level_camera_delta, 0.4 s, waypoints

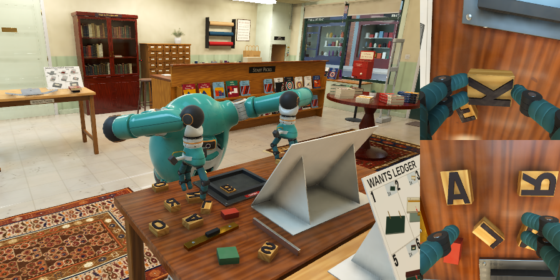R -40 446 880, 3 100 -2, -60 4 80, 70, tips 0 -44 145, 12 43 147, -12 43 147. L 302 440 1154, 0 100 -2, -65 1 76, 45, tips 0 32 145, 12 -31 146, -12 -31 146. Base. Camera 529, 1 30 95, 100 -2 0

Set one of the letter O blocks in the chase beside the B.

R426502420502497503501t500500500i500500500m500500500 L500499500500500500485t500483496i500513497m500513497
